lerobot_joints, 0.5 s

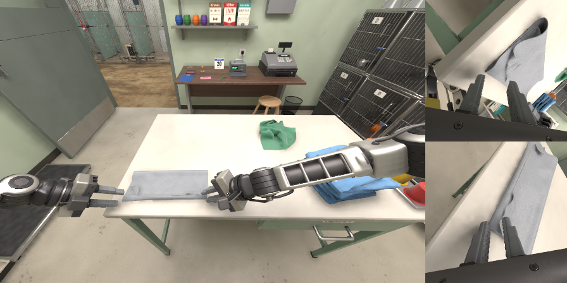R joints 79 36 -118 119 -144 24 -31, 348 16 877, 18 68 -71, 53 54 66, 20. L joints 68 90 -106 108 136 -36 -161, 341 318 877, 26 -65 -72, 56 -51 66, 34. Torso joints 455. Base. Head 0 43. Camera 123 0 1334, 73 0 -68, 0 -100 0
{"right_j1.pos": 79.4, "right_j2.pos": 36.3, "right_j3.pos": -118.1, "right_j4.pos": 119.0, "right_j5.pos": -144.4, "right_j6.pos": 24.2, "right_j7.pos": -30.9, "right_grip.pos": 18, "left_j1.pos": 68.1, "left_j2.pos": 90.4, "left_j3.pos": -105.6, "left_j4.pos": 107.9, "left_j5.pos": 135.7, "left_j6.pos": -36.1, "left_j7.pos": -161.0, "left_grip.pos": 31, "t1.pos": 455.1, "forward.pos": 0.0, "left.pos": 0.0, "turn_left.pos": 0.0, "pan.pos": -0.1, "tilt.pos": 42.9}

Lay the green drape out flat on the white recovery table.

{"right_j1.pos": 78.7, "right_j2.pos": 38.9, "right_j3.pos": -111.2, "right_j4.pos": 123.7, "right_j5.pos": -140.6, "right_j6.pos": 33.2, "right_j7.pos": -21.2, "right_grip.pos": 36, "left_j1.pos": 68.8, "left_j2.pos": 94.8, "left_j3.pos": -101.5, "left_j4.pos": 115.4, "left_j5.pos": 126.0, "left_j6.pos": -33.2, "left_j7.pos": -134.6, "left_grip.pos": 34, "t1.pos": 455.1, "forward.pos": 0.0, "left.pos": 0.0, "turn_left.pos": 0.0, "pan.pos": 0.0, "tilt.pos": 42.8}
